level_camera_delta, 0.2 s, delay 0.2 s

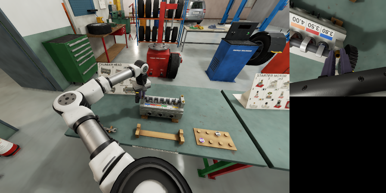R -19 478 501, 0 100 0, -89 0 -45, 12. Base. Camera 1471, 0 69 72, 100 0 0

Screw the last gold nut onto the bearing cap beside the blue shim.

R500501500500609499488 B500500500
